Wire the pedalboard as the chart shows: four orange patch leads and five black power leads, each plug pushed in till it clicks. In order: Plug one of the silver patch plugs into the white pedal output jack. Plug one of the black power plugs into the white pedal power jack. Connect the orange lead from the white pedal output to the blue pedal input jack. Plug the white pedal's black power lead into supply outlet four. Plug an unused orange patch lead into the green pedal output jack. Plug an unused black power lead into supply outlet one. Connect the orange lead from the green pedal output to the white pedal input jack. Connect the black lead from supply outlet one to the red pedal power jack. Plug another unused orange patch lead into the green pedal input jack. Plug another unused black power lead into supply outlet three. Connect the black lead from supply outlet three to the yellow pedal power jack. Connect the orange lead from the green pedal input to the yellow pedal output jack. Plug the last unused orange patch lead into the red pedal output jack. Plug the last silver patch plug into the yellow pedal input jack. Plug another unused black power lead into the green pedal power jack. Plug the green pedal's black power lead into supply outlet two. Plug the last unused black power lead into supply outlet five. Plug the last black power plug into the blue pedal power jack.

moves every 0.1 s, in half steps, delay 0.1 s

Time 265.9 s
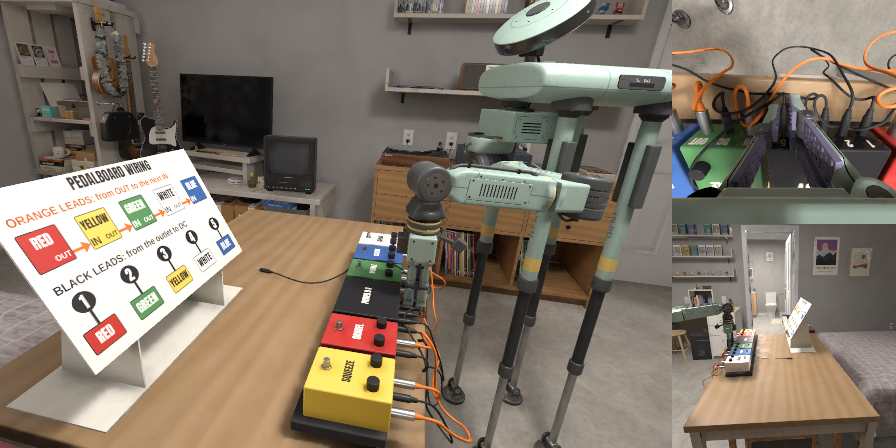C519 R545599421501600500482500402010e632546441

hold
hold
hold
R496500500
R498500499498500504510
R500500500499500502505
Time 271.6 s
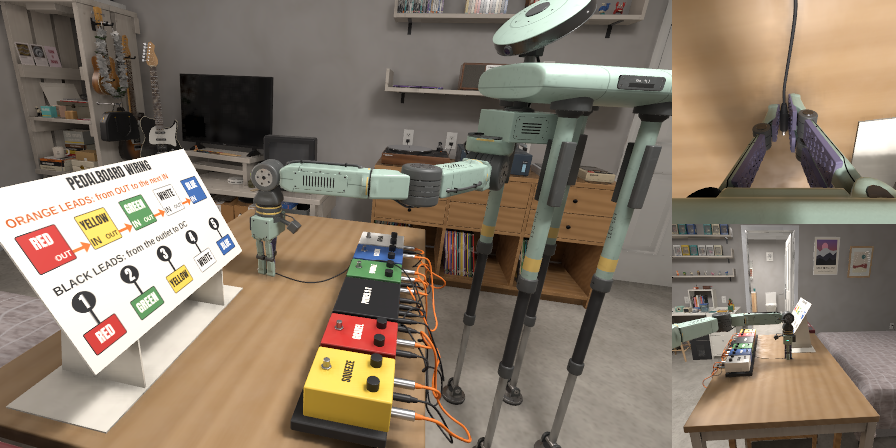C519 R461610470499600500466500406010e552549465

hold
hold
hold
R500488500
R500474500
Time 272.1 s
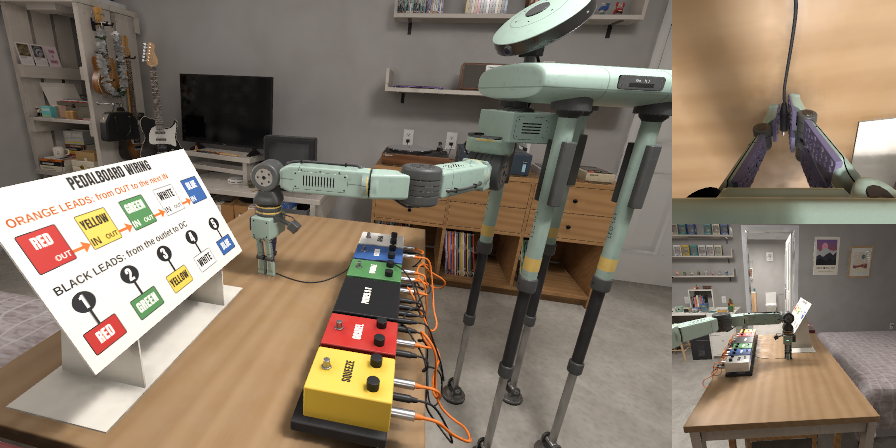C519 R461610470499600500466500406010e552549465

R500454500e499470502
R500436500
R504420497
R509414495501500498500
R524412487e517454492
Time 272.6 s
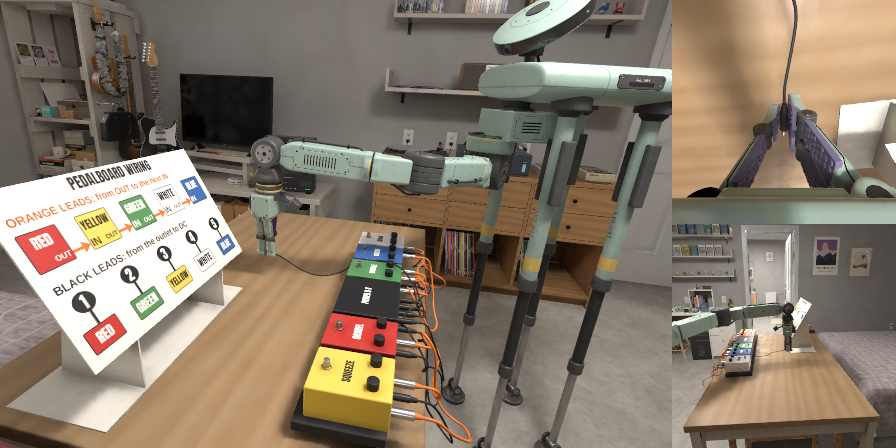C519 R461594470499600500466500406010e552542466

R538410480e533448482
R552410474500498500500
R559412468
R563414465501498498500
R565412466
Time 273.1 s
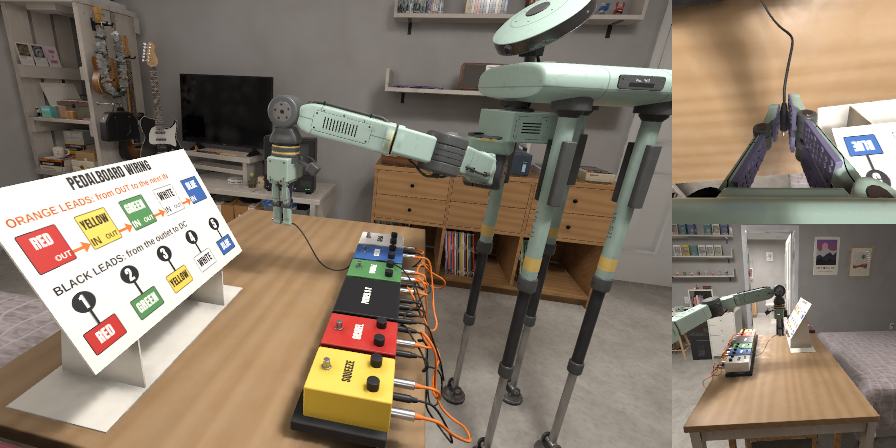C519 R473570463499600500467499406010e561530460

R565412466501496498500e551454482
R565416466e549454485
R568428463501498498500e552464484
R575442458501498498500e560474480
R583466451501498498500e570486473
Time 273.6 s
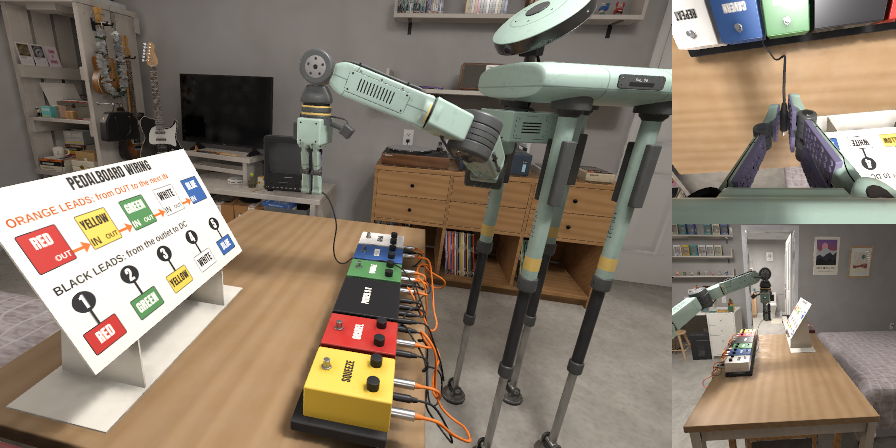C519 R491549454499600500469500405010e575519455

R590484445501496498500e579496469
R593498442e585504469
R596504441501498498500e591508472
R596506441501498498500e592506479
R597506440e595490490
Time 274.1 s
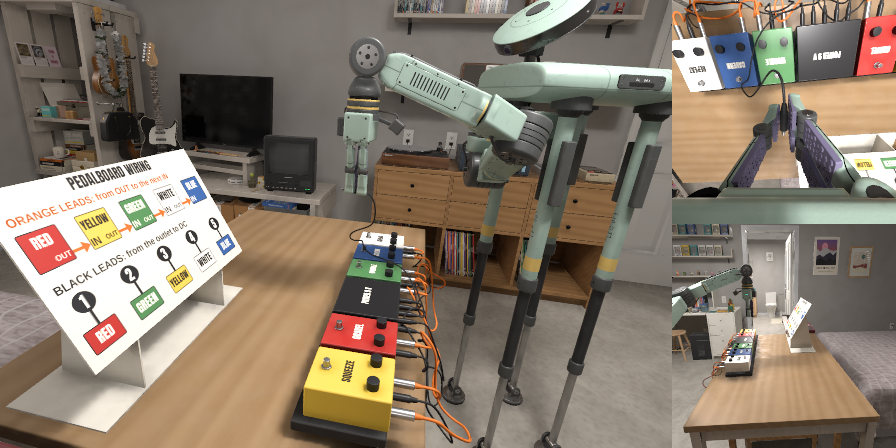C519 R516546440499600500471500404010e597518447

R597506440501498498500e594488498
R597506440501496498500e587498499
R596508441e582512499
R596506441500498500500e577514501
R596506441498498499500e574508506
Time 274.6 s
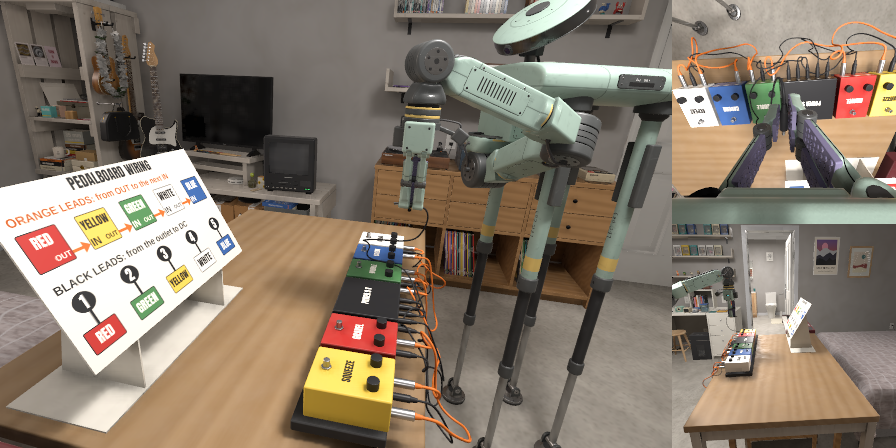C519 R542548424499600501474500404010e621518446

R596506441499496497500e571488518
R595508443e568486521
R591508448500498500500e562498518
R573516472500498500500
R550526501
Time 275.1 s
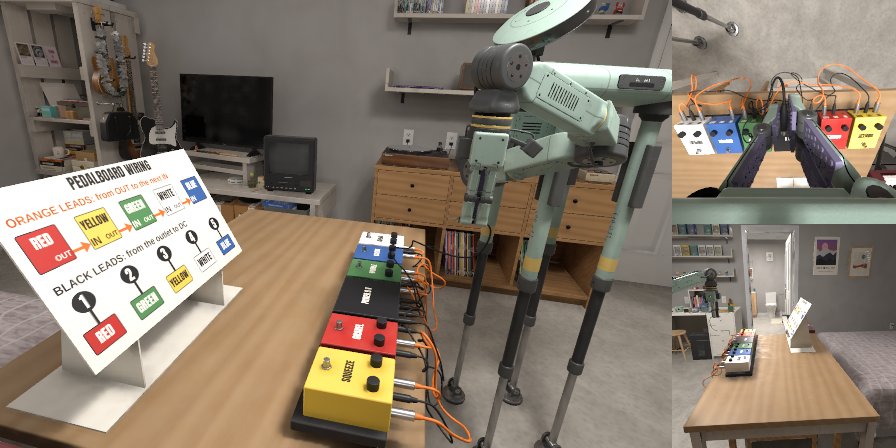C519 R567550409499600500476500403010e640518450

R522540537499498497500
R500552566501496498500e538518509
R486556586e530516507
R483558593502498501500e524518505
R480560594502498501500e515520501
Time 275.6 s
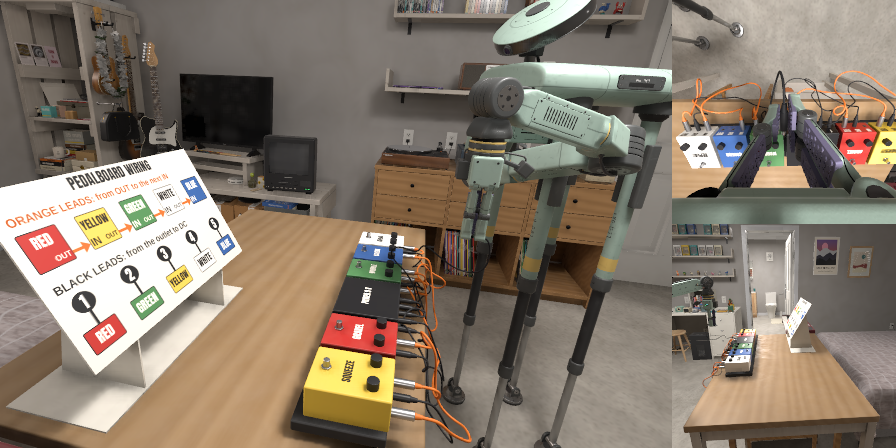C519 R569562424501600499478500402010e651523452

R480562594502496501500e510520498
R481562593e504522495
R480564590502498501500e498516495
R479564587502498501500
R480562579
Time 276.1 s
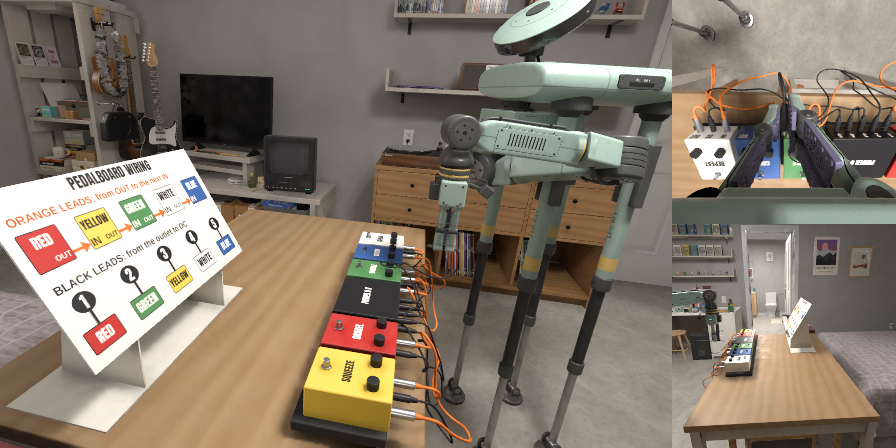C519 R564579448501600499480500402010e654527452

R479562563502498501500
R477560544
R475554526e472516485
R479546512500500500500e475510488
R485532504
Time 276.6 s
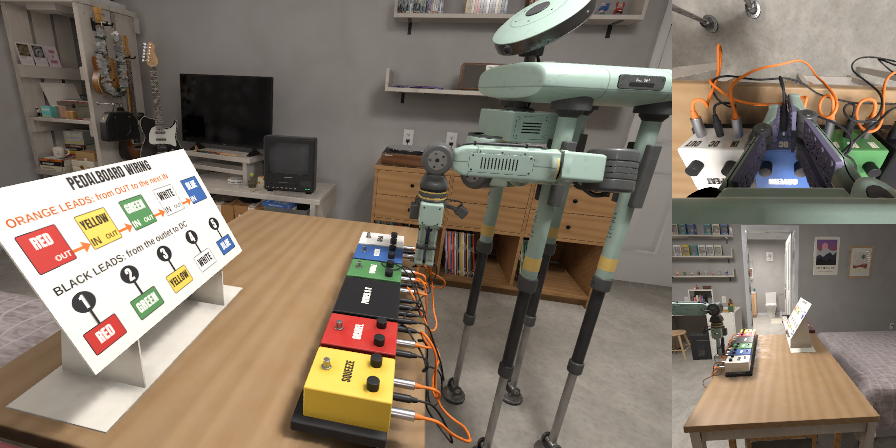C519 R558595461501600500481500402010e648533448

R488520501
R496508500
R500504500
hold
hold
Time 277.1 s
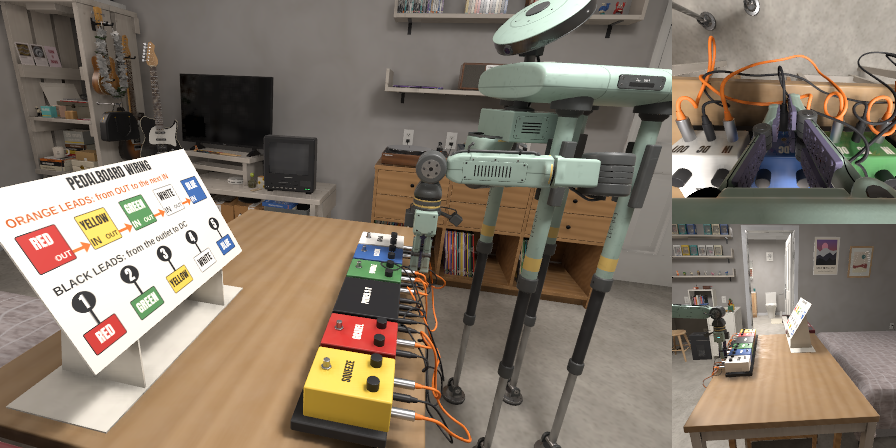C519 R556599462500600500481500402010e645535446

R496498500
R493496501
R488498501
R486500502
R486500502
R483498503
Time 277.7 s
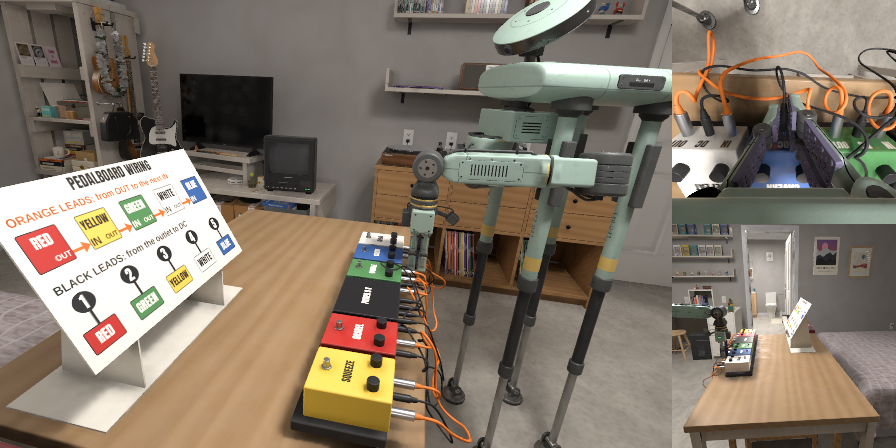C519 R554599462501600500481500402010e643535445

R483500503
R480500504
R483500503
hold
hold
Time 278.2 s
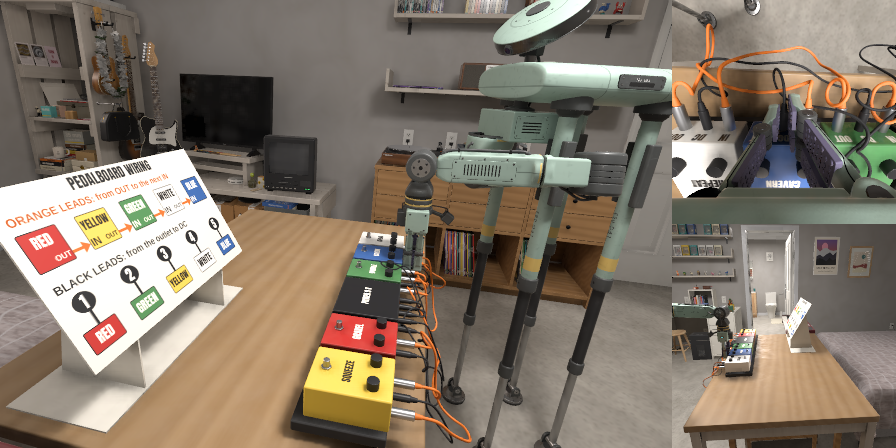C519 R552599462502600500482500402010e639534444

R496500500
R500500500501500503510
R500498500501500503505
hold
hold
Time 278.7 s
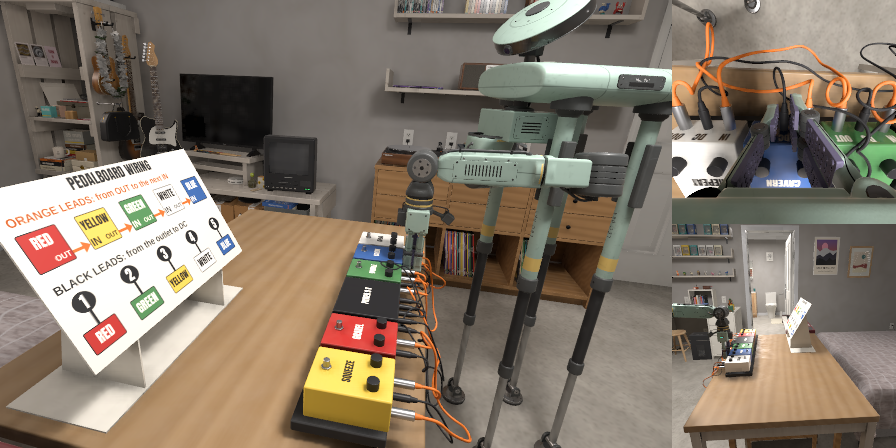C519 R552599462501600500482500402015e640535445

hold
R503490499
R507474499
R515452496e519472511
R520438496e524470514
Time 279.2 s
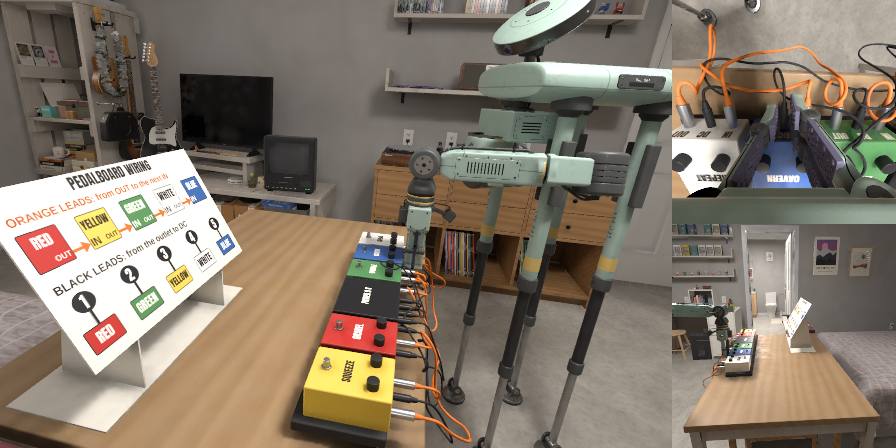C519 R553596462500600500482500402015e641534445

R515456496e515498505
R505486498e503534493
Re494546489
R507490499500500500540
R531456495500500500540
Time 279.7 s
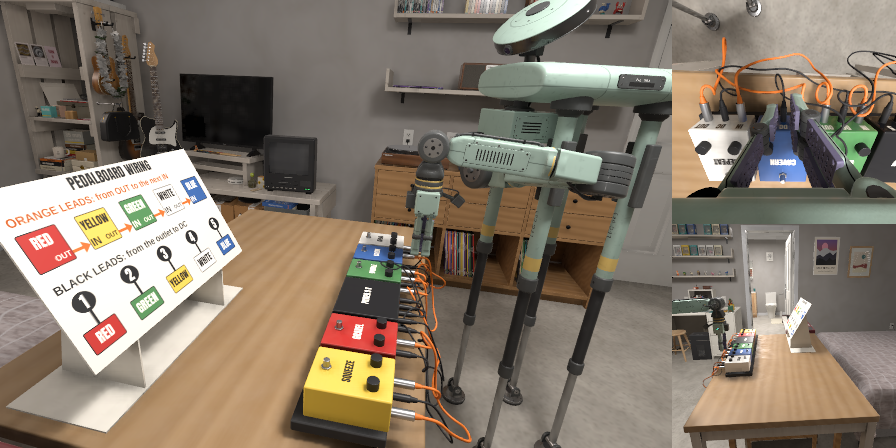C519 R556587462500600500482500402015e644536446

R553426490499500502540e553470527
R561418487499500502540e566456538
R558428490500500500540e553484527
R544450492502500501536e528518511
R527472495e510534498
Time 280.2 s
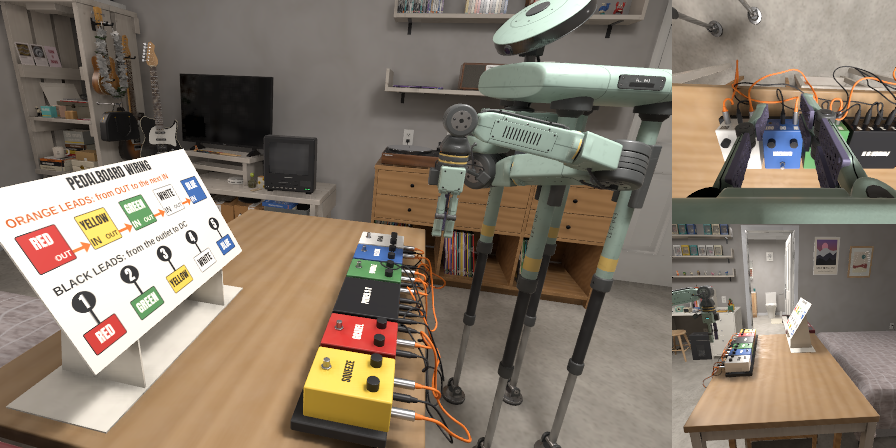C519 R568571459498600499482499402043e656531452

R511486496e500520496
Re495502497
R500500500
hold
hold
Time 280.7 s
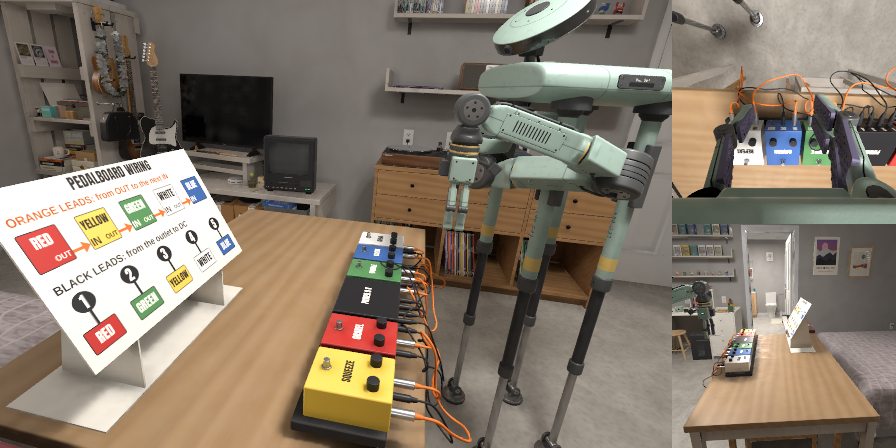C519 R571567459498600500482500402070e658535452

hold
hold
hold
hold
hold
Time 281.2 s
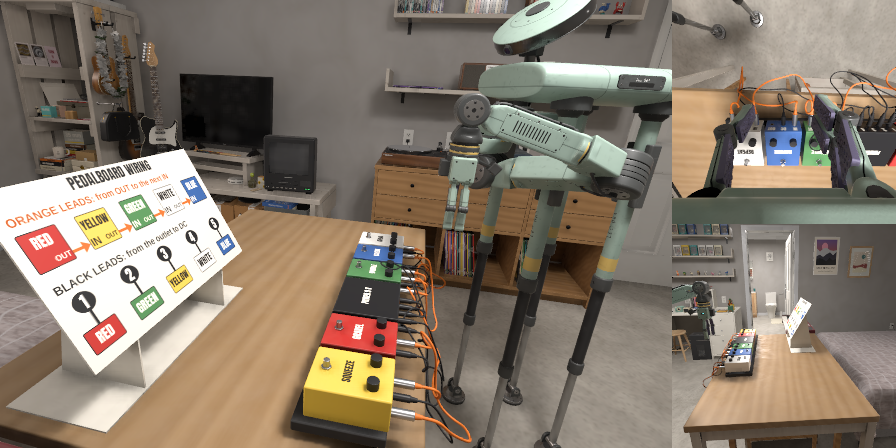C519 R571567459498600500482500402070e658535452

hold
hold
hold
hold
hold
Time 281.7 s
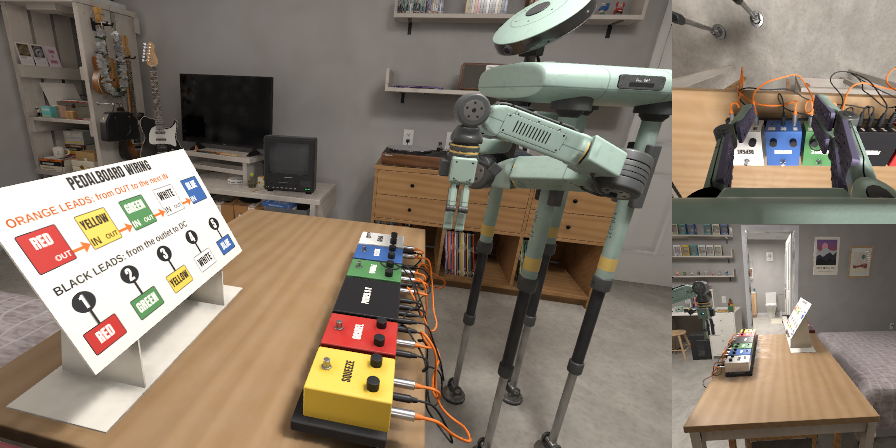C519 R571567459498600500482500402070e658535452

done
